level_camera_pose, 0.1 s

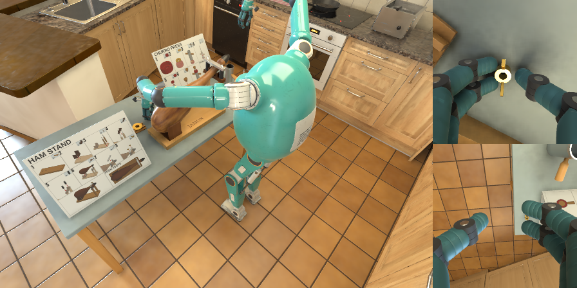R 214 647 1608, -4 100 0, -71 -2 -71, 34, tips 0 -26 145, 12 25 147, -12 25 147. L -350 991 1077, 1 100 -4, 19 4 98, 17, tips 0 19 145, 12 -16 147, -12 -14 147. Base. Camera 1788, 3 75 66, 100 -5 0
R553662652496600500429498429034t500500500i500500500m500500500 L413748519501600496519504598017t500500500i500500500m500500500 B500500500

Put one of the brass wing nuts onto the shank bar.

Rt500499500 L413748519501600495519504598008t500496500i500505500m500506500
